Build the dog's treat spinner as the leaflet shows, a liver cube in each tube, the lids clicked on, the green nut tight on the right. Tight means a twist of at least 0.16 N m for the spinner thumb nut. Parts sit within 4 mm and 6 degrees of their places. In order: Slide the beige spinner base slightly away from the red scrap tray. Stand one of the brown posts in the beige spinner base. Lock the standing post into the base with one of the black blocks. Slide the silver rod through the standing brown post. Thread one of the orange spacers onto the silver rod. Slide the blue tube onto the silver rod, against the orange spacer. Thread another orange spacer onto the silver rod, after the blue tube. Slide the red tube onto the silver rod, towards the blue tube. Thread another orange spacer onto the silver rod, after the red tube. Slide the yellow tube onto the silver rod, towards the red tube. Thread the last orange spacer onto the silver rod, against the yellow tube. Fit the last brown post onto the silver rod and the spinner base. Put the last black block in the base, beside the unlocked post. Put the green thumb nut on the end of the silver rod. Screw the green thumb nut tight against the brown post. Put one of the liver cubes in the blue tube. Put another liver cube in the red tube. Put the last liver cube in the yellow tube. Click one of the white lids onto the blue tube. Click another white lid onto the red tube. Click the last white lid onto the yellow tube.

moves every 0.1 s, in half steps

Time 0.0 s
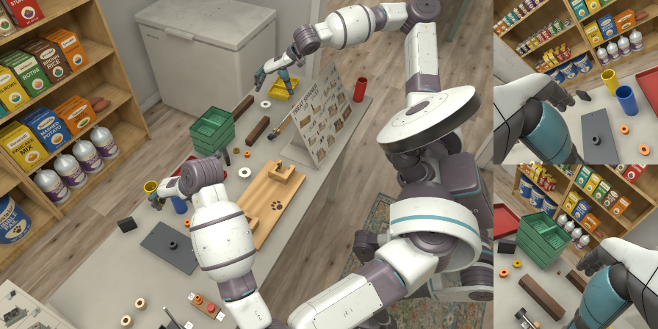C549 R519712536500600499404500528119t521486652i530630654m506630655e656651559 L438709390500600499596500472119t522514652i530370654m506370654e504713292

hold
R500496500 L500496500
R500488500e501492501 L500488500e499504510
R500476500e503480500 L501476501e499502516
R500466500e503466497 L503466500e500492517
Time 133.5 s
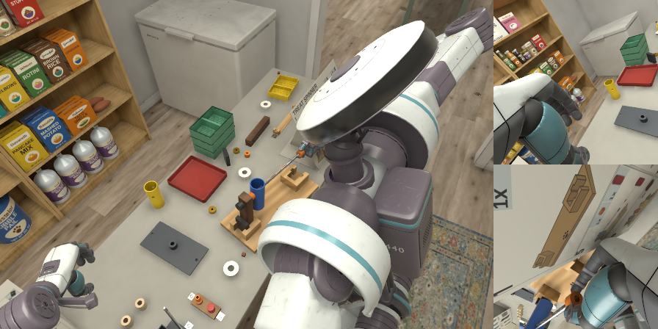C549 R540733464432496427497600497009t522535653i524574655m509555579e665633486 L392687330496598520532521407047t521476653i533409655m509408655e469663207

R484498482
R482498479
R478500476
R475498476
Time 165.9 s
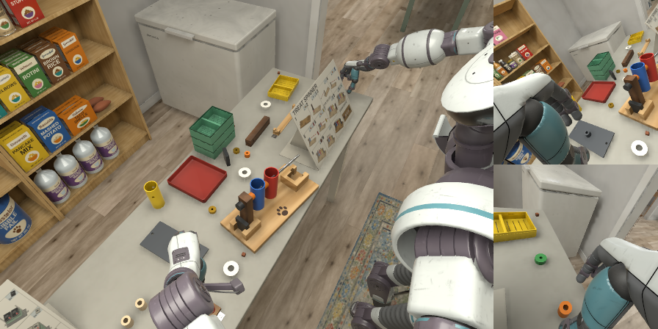C549 R611756598475597493472500596046t521512653i521603655m508554593e710651509 L459687335495598521532521408047t521476653i533409655m509408655e536661212

hold
Re499498503
hold
Re499498503
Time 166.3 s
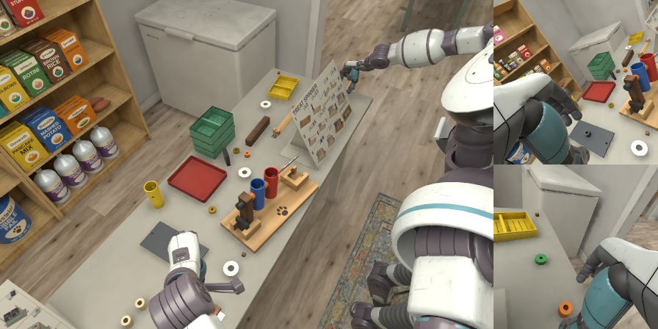C549 R611756598475597493472500596046t521512653i521603655m508554593e710650510 L459687335495598521532521408047t521476653i533409655m509408655e536661212

hold
Re499498503
Re499498503
hold
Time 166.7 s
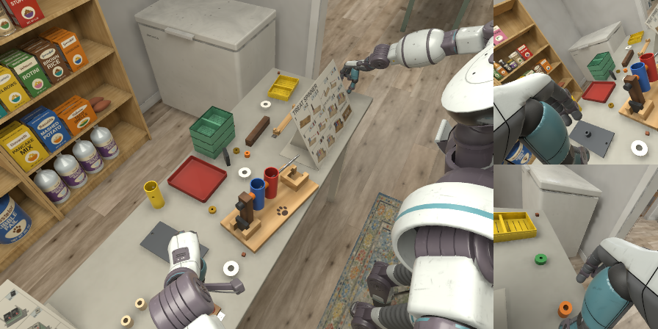C549 R611756598475597493472500596046t521512653i521603655m508554593e709650510 L459687335495598521532521408047t521476653i533409655m509408655e536661212

Re499498503
hold
Re499498503
hold
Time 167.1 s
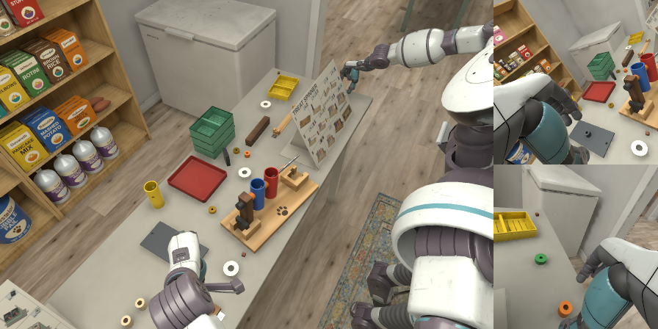C549 R611756598475597493472500596046t521512653i521603655m508554593e709650510 L459687335495598521532521408047t521476653i533409655m509408655e536661212

hold
R497516499t500504500i501498500
R494532499t500505500i501497500
R493546497t500505500i500497500
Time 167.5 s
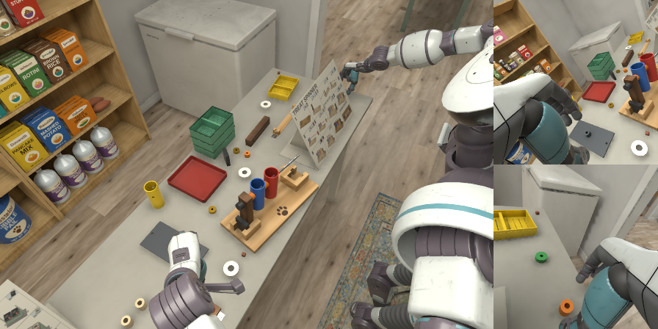C549 R611759598475597493472500596043t522515653i522602655m508554593e708650511 L459687335495598521532521408047t521476653i533409655m509408655e536661212

R493546497t500504500i500496500
R494542499t500504500i500496500
R496532500t500504500i500495500
R497520499t500504500i500495500
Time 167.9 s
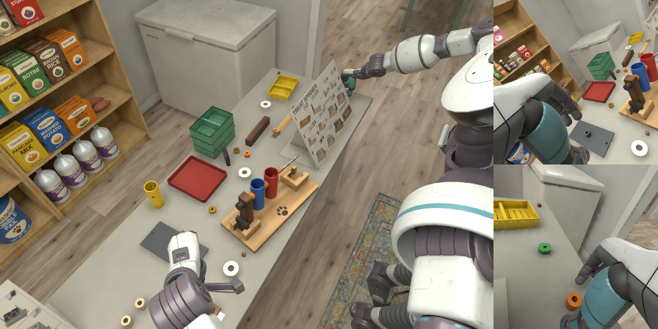C549 R609768597475597493472500596036t522519653i522597655m508554593e703651513 L459687336495598520532521408047t521476653i533409655m509408655e536661212

Rt500503500i500495500
Rt500503500i501494500
Rt500503500i501494500
Rt500504500i501493500
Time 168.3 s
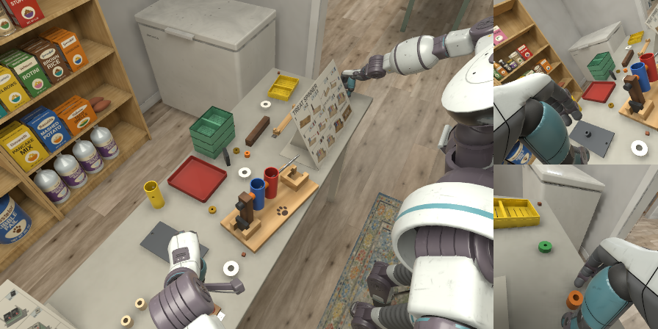C549 R609769597475597493472500596029t521523653i522591655m508554593e702652514 L459687335495598521532521408047t521476653i533409655m509408655e536661212

Rt500504500i500493500
Rt500504500i500494500
Rt500504500i500493500
Rt500504500i501493500
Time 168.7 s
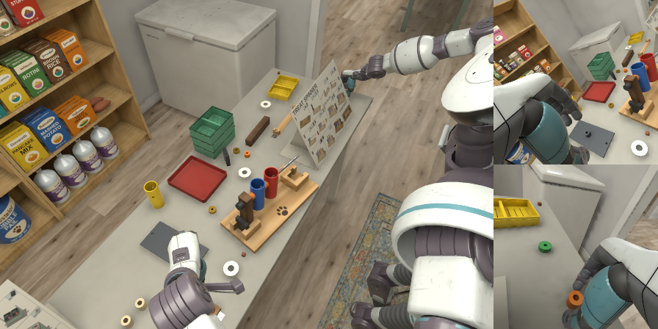C549 R609769597475597493472500596021t522528653i523583655m508554593e702652514 L459687335495598521532521408047t521476653i533409655m509408655e536661212

Rt500504500i501493500
Rt500505500i501493500
Rt500505500i501494500
Rt500505500i501494500
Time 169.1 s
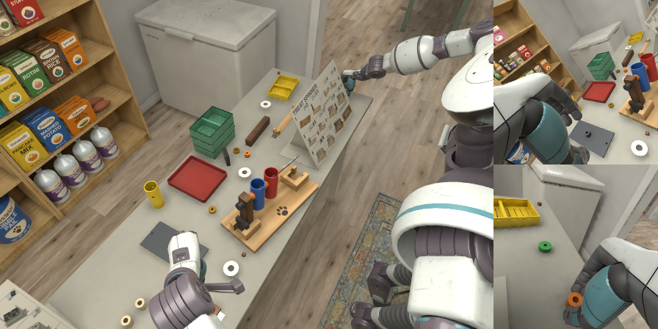C549 R609769597475597493472500596012t522532653i524575656m508554593e702652514 L459687335495598521532521408047t521476653i533409655m509408655e536661212

Rt500502500i500496499
Rt500506498i501492497m500500498
Rt501511497i502488496m500499496
Rt501514497i502488496
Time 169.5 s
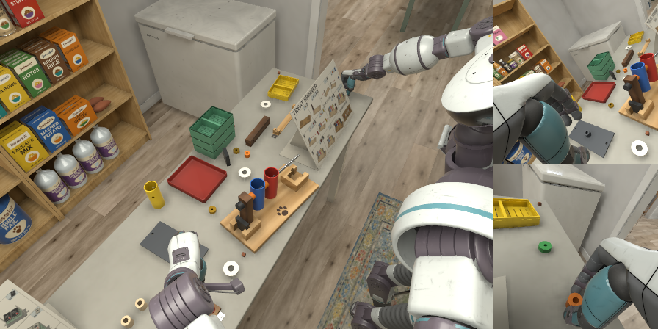C549 R609769597475597493472500596011t521533653i524573655m508554591e702652514 L459687335495598521532521408047t521476653i533409655m509408655e536661212

Rt501515497i502487496m500500496
Rm500500496
Ri502486496m500500496
R500496500i502486495m500500496
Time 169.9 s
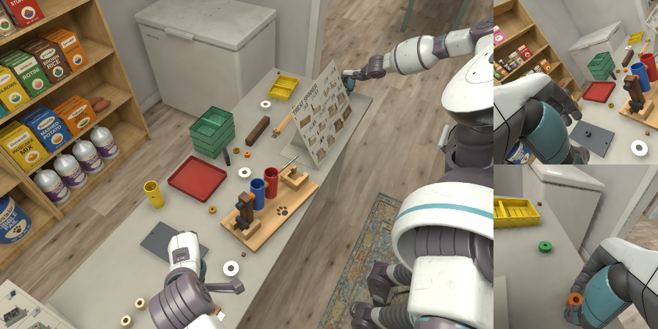C549 R609769597475597493472500596009t521534653i524573655m508554586e702652514 L459687335495598521532521408047t521476653i533409655m509408655e536661212

R501470497t502514496m500500496
R503440493m501500496
R516420473495506503500m501500496
R528420451485512507500
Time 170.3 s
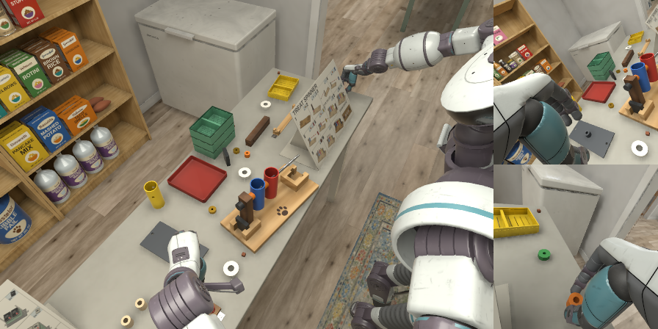C549 R610759595474596492474501597009t521534653i524573655m509554581e709649510 L459687336495598521532521408047t521476653i533409655m509408655e536661212

R539430430479516511500m500501498e583490448
R539442419475518513500
R534456408472520515500
R523466402469520518500
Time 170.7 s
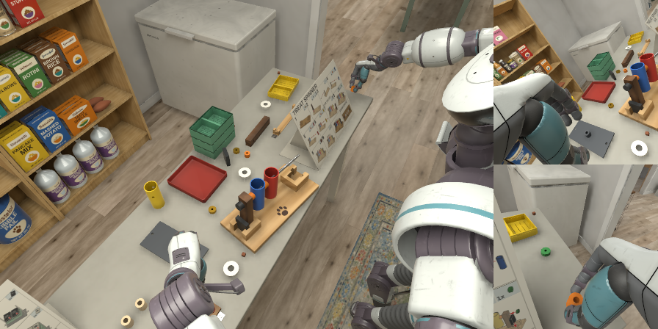C549 R618746579464592482486514598010t521534653i524573655m509555579e726647498 L459687335495598521532521408047t521476653i533409655m509408655e536661212

R505474400466518521500
R488482399465516522500e541502460
R468488402463516524500
R455494403463514524500t503515497m500501499
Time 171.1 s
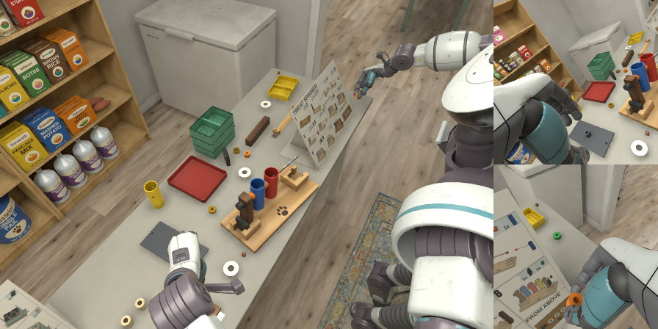C549 R615741558448579467495535594010t521534653i524573655m509555579e734647490 L459687335495598521532521408047t521476653i533409655m509408655e536661212

R446498407462512522500e504506495
R442500409463512521500
R439500411462512519500
R435498413462510519500
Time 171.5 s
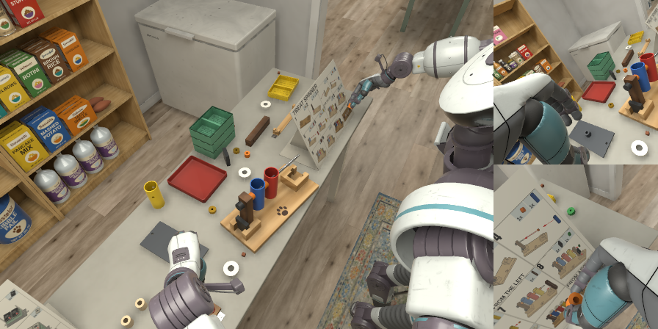C549 R604739539434561455496557582010t522534653i524573655m509556578e735647489 L459687336495598521532521408047t521476653i533409655m509408655e536662212

R435500413461510517500e485510517
R434500411460510516500
R434498411460510516500
R436502410461510513500
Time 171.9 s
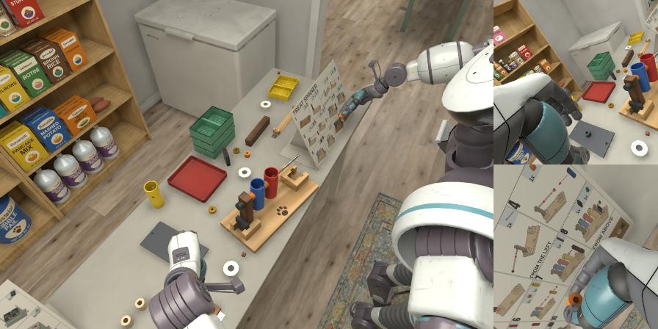C549 R592738523426542447494574567010t522534653i524573655m509556578e731648494 L459687336495598521532521408047t521476653i533409655m509408655e536661212

R434496411460510511500
R434494411458508508500e464510532
R434494411457508506500e462512534
R434494411458508505500
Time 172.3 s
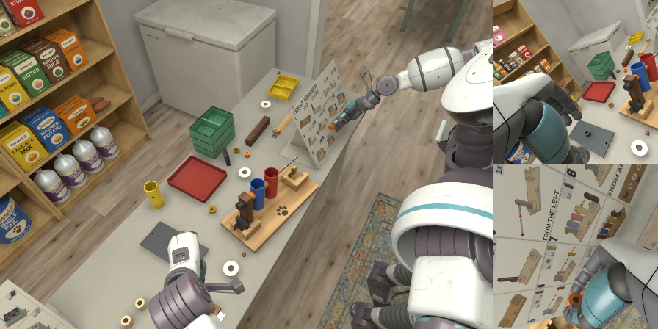C549 R578736504420521443492590544010t522534653i524573655m509556578e723650500 L459687335495598520532521408047t521476653i533409655m509408655e536661212

R434494411459508502500
R434494411460508500500
R433492412461506499500
R429494415465506496500
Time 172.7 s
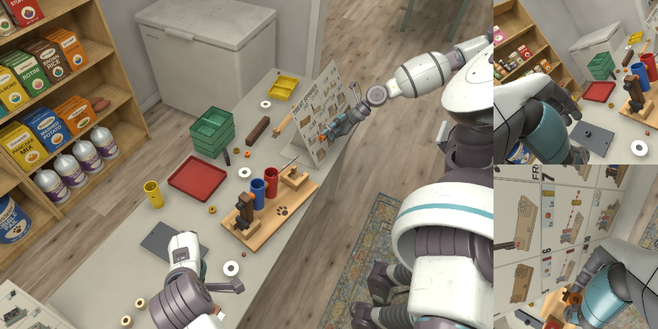C549 R563734484416502445494599513010t522534653i524573655m509556578e711650509 L459687335495598520532521408047t521476653i533409655m509408655e536661212

R422498422471504495500
R421504432476502496500
R432502446487502499500
R453500459494502499500
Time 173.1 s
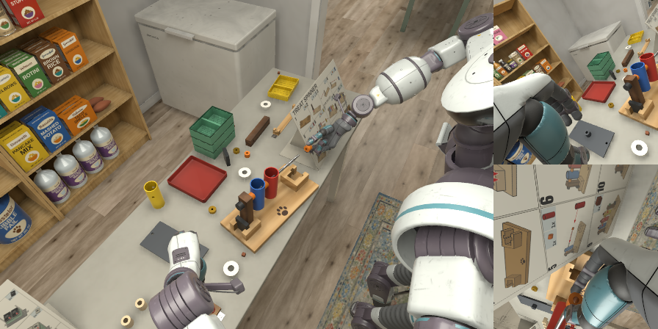C549 R548734469415495447496600497010t522534653i524573655m509556578e693653518 L459687336495598520532521408047t521476653i533409655m509408655e536661212

R476498477498500501500
hold
R500500500
hold
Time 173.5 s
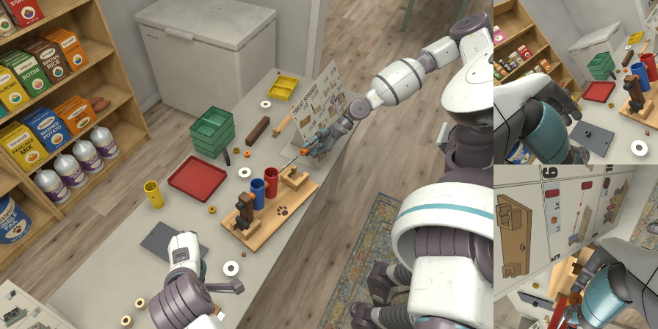C549 R545733466415494447496600496010t522534653i524573655m509556578e689653520 L459687335495598521532521408047t521476653i533409655m509408655e536661212

R500500500
R497500499
R489504493498498501500
R479506485497496502500
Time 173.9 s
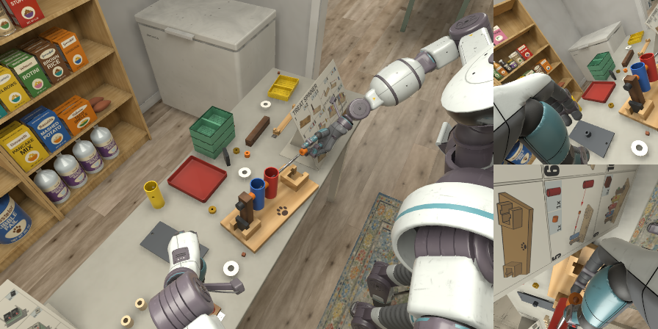C549 R544733466415494447496600495010t522534653i524573655m509556578e688653520 L459687335495598521532521408047t521476653i533409655m509408655e536661212

R476506480
R477500482
R479498478
R478498476
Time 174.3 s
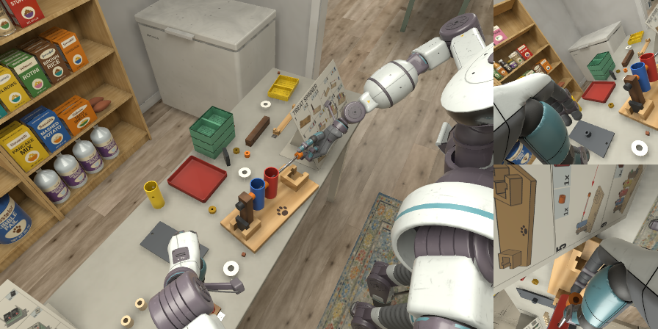C549 R539734462416493446495600494010t522534653i524573655m509556578e681654522 L459687336495598520532521408047t521476653i533409655m509408655e536661212

R471498469e429466519
R468498468
R477496479
R492502491t502511497i501491497
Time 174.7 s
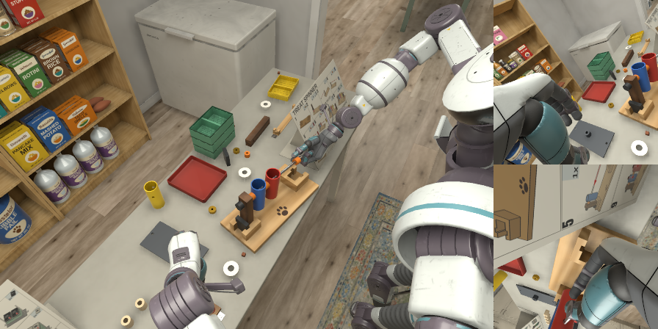C549 R534733456416493446495600494000t524544651i526562651m509556578e667647526 L459687335495598520532521408047t521476653i533409655m509408655e536661212

Rt498501500i500499501
Rt498502499i500498500
Rt498505499i501495499
Rt499506498i501495498
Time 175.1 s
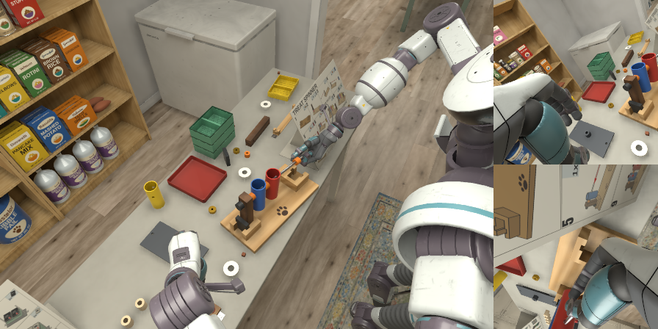C549 R534733456416493446495600494000t524544651i526561652m509556578e666646526 L459687336495598520532521408047t521476653i533409655m509408655e536661212

Rt499508498i501494498
R500500500501500502500i501494498
hold
Rt497497502i498508503m499499515
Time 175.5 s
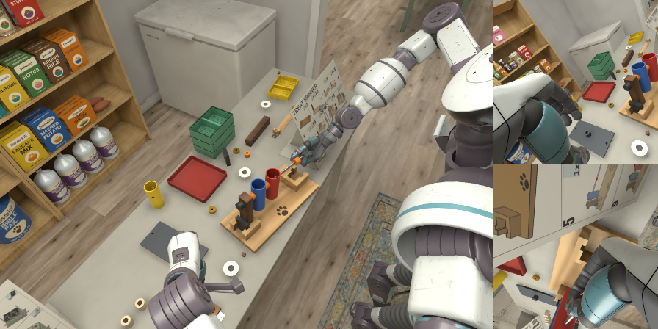C549 R534733456416493446495600495000t524544651i526560652m509556578e666646526 L459687335495598521532521408047t521476653i533409655m509408655e536661212

R502500499t498496502i499505503
Rt498500500i499505501m499499512
Rt499507498i501495498m500501500
Rt500513496i502490495m500500496
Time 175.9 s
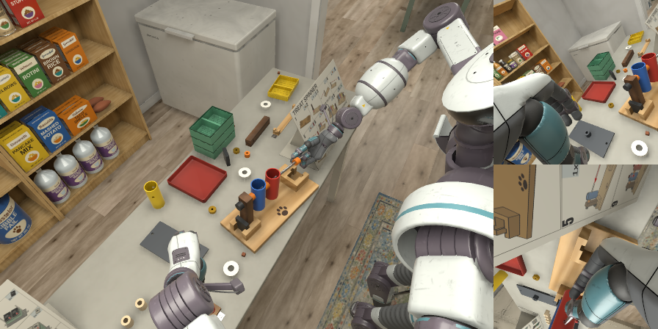C549 R534733456416493446495600495000t523542653i525564654m508554592e666646526 L459687335495598521532521408047t521476653i533409655m509408655e536661212

hold
Rt499511497i501493497m500500496
Rt499510497m500500496
Rt499505499i501497500
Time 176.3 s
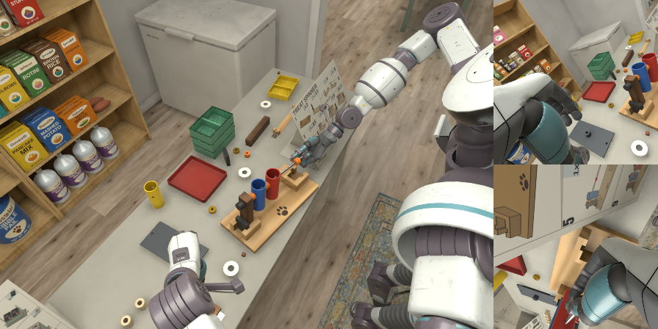C549 R534733456416493446495600495000t524546652i526562652m508555587e666646526 L459687335495598521532521408047t521476653i533409655m509408655e536661212

Rt498498500i499504502m500500496 Li500499500
Rm501500496 Lt500504501i499494501m499506497
Rt498500500i499502501m500500498 Lt500515502i496481502m498521484
Rm500500501 Lt500525501i493474501m498535460
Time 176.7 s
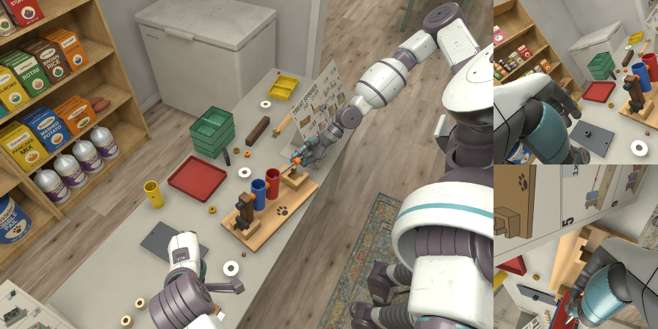C549 R534733456416493446495600495000t523543652i525565654m509555582e666646526 L459687335495598521532521408051t521480654i532402656m508416650e536661212

Ri500498500m500500502 Lt501529499i492473498m500529450
Rm500500502 Lt501524497i493480496m501515457
Lt501515497i495488496
Rt499502500m500500501 Lt500507498i497494498m501501491
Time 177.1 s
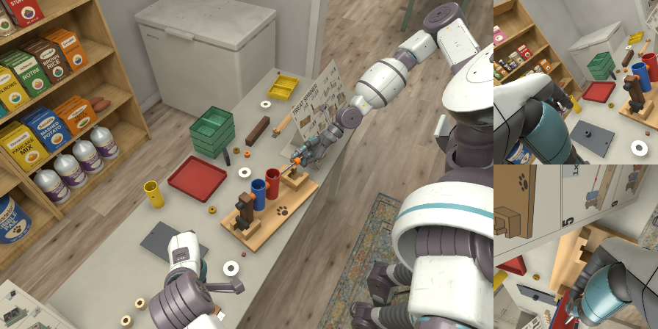C549 R534733456416493446495600495000t523543653i525564654m509555584e666646526 L459687335495598521532521408082t522511653i523373653m508445596e536661212

Rm500500501
hold
Rt499507498i501495498 Lm500500499
Rt500512496i502490496m500500498
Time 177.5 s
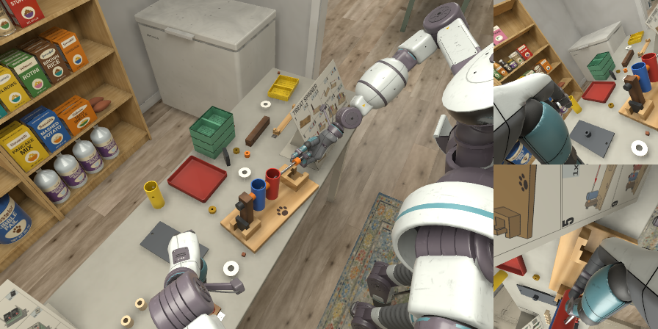C549 R534733456416493446495600495000t523544653i525563654m509555585e666646526 L459687336495598521532521408085t522514652i522370653m509446594e536661212

Rt500512496i502490496m500500496
Rt499509497i501493498
Rt498501500i499501501m500500496
Rm500501499
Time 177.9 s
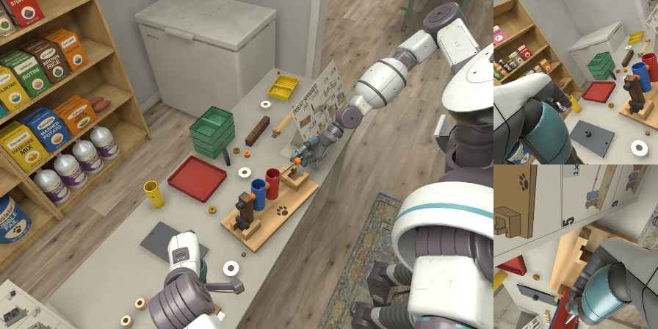C549 R534733456416493446495600495000t523545653i525562654m509555581e666646526 L459687335495598521532521408085t522514652i522370653m509446593e536661212

Ri500501500m500500501
Rt499507498i501496498m500500504
Rt500514496i502491496m500500503
Rt499513497i501494498m500501498
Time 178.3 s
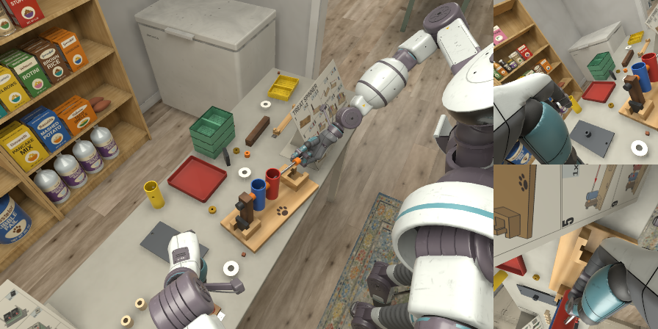C549 R534733456416493446495600495000t523544653i526559653m509555583e666646526 L459687336495598521532521408085t522514652i522370653m509446593e536661212

Rt499505499i500503501m500500496
Rm500500498
Rm500499502
Ri500502500m500499504
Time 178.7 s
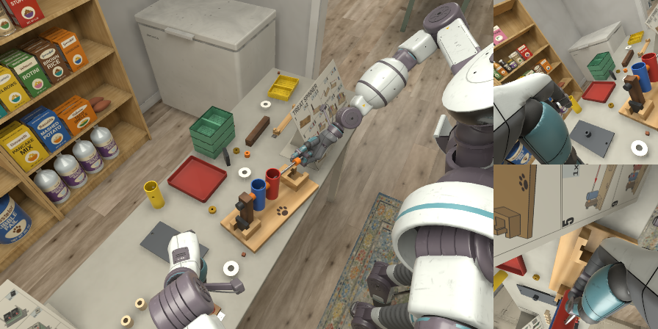C549 R534733456416493446495600495000t523544654i526561654m509555581e666646526 L459687336495598521532521408085t522514652i522370653m509446593e536661212

Rt498504498m500500504 Lt500493502i500508502
Rt498499499i499507501m500500504 L492510505510490505500t500489502i500512502
R503500501t498489500i497520503m500500506 L484520512523480509500t500487501i500514501
Rt498482500i497523501m500500507 L474532526535470511500t500488500i500506500
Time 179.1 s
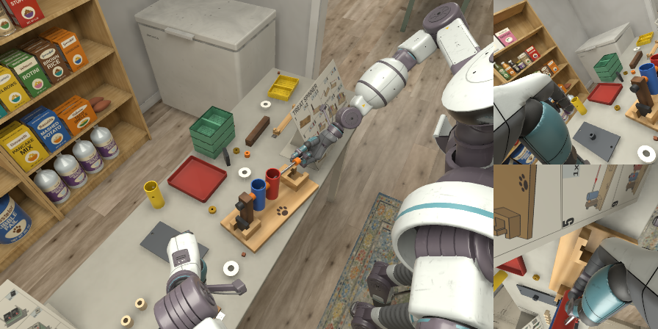C549 R534733456416493446495600495000t522542653i526564655m509554586e666646526 L457689337491596527537528412069t522503654i522382655m509446593e539664211

Rt499483500i497527500m500500507 L465534539542466511500t500497500i500505500
Ri498517498m500500504 L462534548540468508500t500497500
Rt500496500 L460530553535474504500t500496500i500506500
Rt500499500 L460528556531480500500t500499500i500502500e467502516
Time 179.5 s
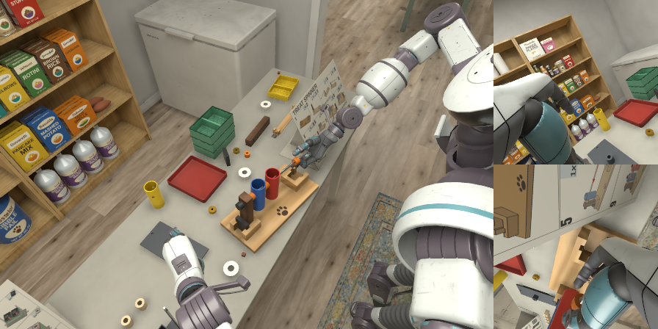C549 R534733456416493446495600495027t521525653i523590655m509554593e667646526 L449695347479586547553551432060t522497653i522388655m509446593e540666211

R498502501t500501500i499500500 L469522548521486499500t500498500i500502500
L479514537513490499500t499500500i500499500
L483508530509492499500
L484510527506492498500
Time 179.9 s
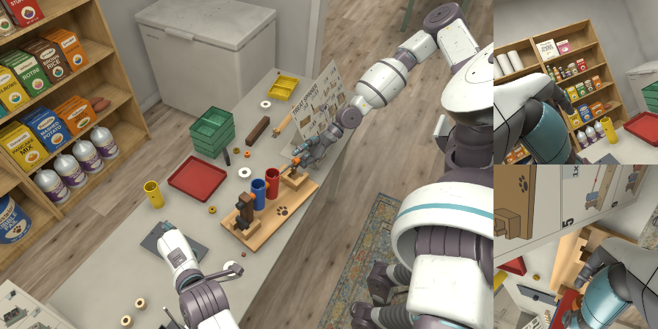C549 R534733456416493446495600495026t521526653i522591655m509554593e666646526 L443698355476580555559557442059t521496653i522389654m509446593e533666215

L482510528504494500500e473508517
L480510529504494500500e473508517
R501500502 L482512528505494497500
R504500502 L484510527502494496500
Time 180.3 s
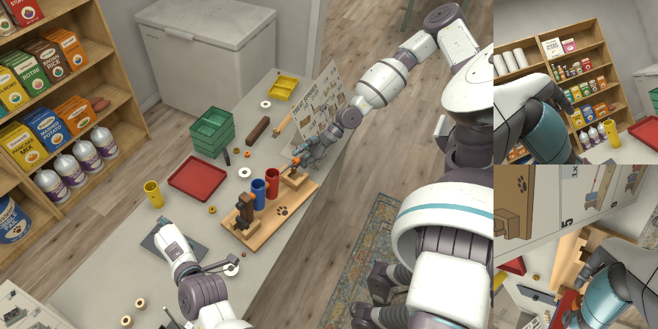C549 R534733456416493446495600495026t521526653i522591655m509554593e667646526 L439700361475579556562557447059t521496653i522388654m509446593e527668218

R508500505 L484508527501494497500
R510500505 L484508527501494497500
R510502505 L484510527501494497500e485558528
R509500506 L482508528501494497500e487564532
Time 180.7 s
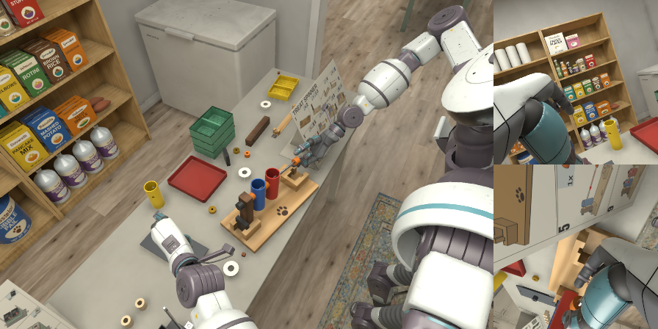C549 R536733457416493446495600495026t521526653i522591655m509554593e671649525 L435702366474579555566556450059t521496653i522388654m509446593e523676223

R508500505 L482510528500494496500e486568535
R514502508 L477512531498494497500e484580546
R528504518499500498500 L468518546496490493500e476602570
R540500526 L460518563494486490500e462604593
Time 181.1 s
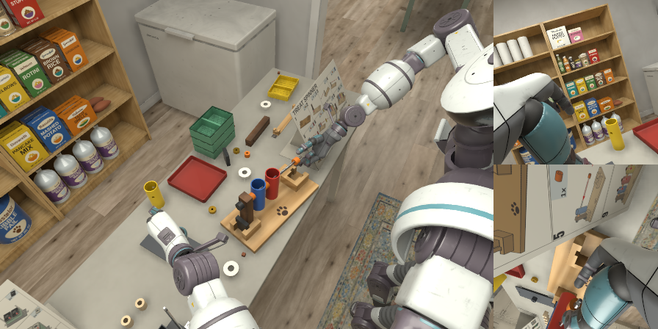C549 R539734459416493446495600495026t521526653i522591655m509554593e678652523 L430705373475581553571553453059t521496653i522388654m509446593e519692233

R545494533492508498500 L457524577490484488500
R539484539480518494500 L452528585486482485500
R527470539468526490500 L443530590483478485500
R510460534460530490500 L440532595479474482500
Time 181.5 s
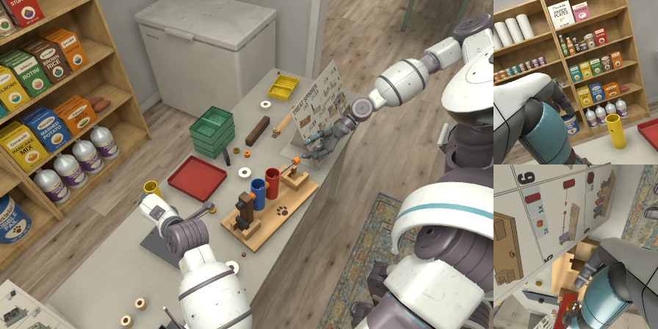C549 R547730467410490457498598482026t521526653i522591655m509554593e693653518 L421710389478588543581541458059t521496653i522388654m509446593e508708258

R497456528456534490500 L440536600474472481500
R488454526451534491500 L442536603470470479500
R487454525451534491500 L443538605467466478500
R486454523452532492500 L445538604464462480500
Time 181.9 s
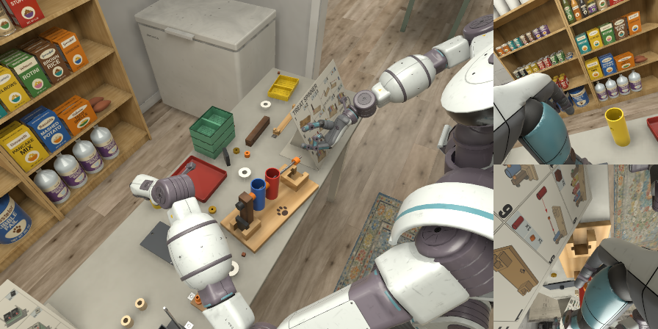C549 R545721474402488483497587451026t521526653i522591655m509554593e698652516 L409718409486597521593520470059t521496653i522388654m509446593e494713295

R484452524452532492500 L450540600460460482500
R484456524452532492500 L457540596459458483500e464442698
R486458523454532491500 L463540587458458486500
R490462521459528491500 L472538575461462491500
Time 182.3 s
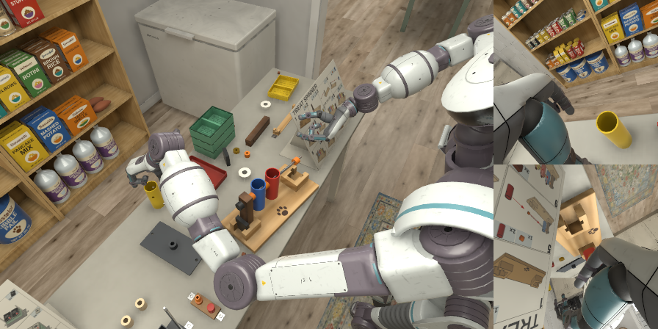C549 R541713480401493510488567427026t521526653i522591655m509554593e700651515 L400726427498600492600502495059t521496653i522388654m509446593e486702335

R491466520462526493500 L479542563464468495500
R491464523461526494500 L484540553467472497500e514428645
R492462524455530493500 L487534544469476500500e522424635
R495464529452532492500 L493524526479484501500
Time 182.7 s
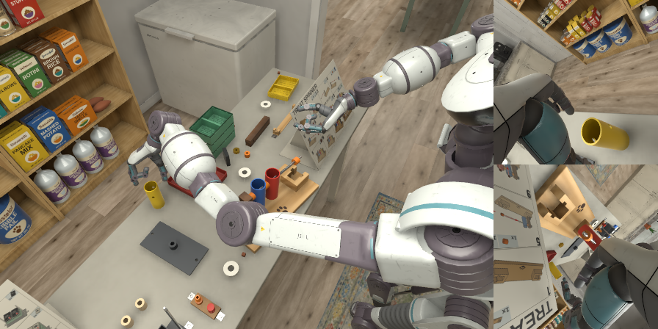C549 R540706485405505530475544414026t521526653i522591655m509554593e702650514 L397733438506595470599498515059t521496653i522388654m509446593e489687366

R496464531454532491500
R500468531453532489500 L497506495499498503500
R501464528453532489500 L498504494
R505468530453534489500
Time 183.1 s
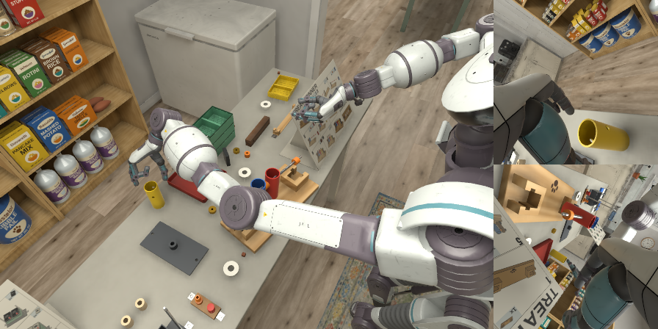C549 R540701492413522544459520411026t521526653i522591655m509554593e703649513 L396734439507594467598500519059t521496653i522388654m509446593e491684371

R510474534453534489500
R516476537455534488500
R519476538455534488500
R522476535454534487500
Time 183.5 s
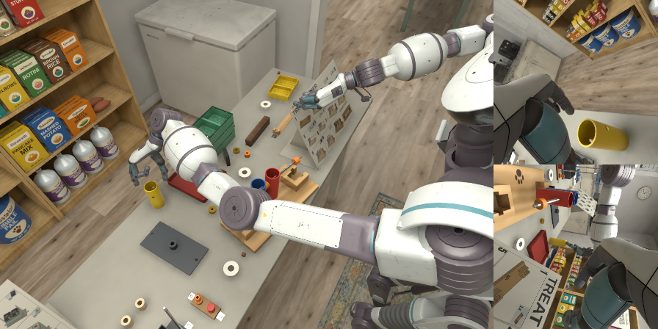C549 R543697499428545552440496420026t521526653i522591655m509554593e707648511 L396734439506594467598500519059t521496653i522388654m509446593e491685371

R526478533454532487500
R531480530454532484500
R535482532454532484500
R538480530453530482500
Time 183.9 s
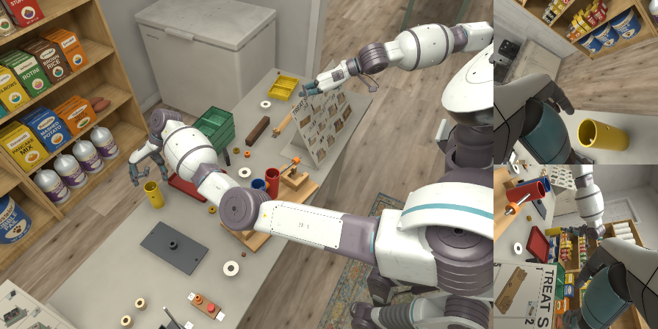C549 R550694506449572547420479444026t521526653i522590655m509554593e711647509 L396735439506594467598500519059t521496653i522388654m509446593e491685371

R543480530452528483500
R546478528450526482500e525504487
R548480524450526482500e523506488
R550478523449522480500e520506487
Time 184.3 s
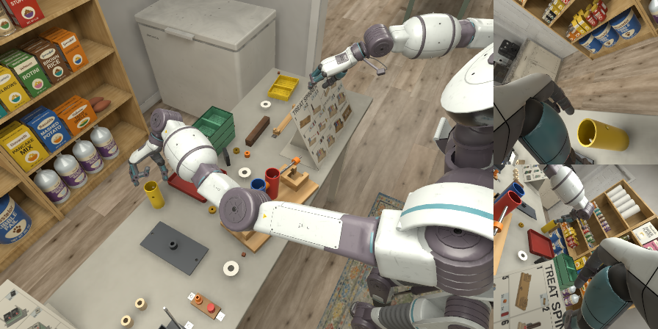C549 R560690511466590526408475469026t521526653i522590655m509554593e715647506 L397735439506594467598500519059t521496653i522388654m509446593e490685371

R552476522449520483500
R547480515454516484500
R538484511464512487500
R521490508479506492500
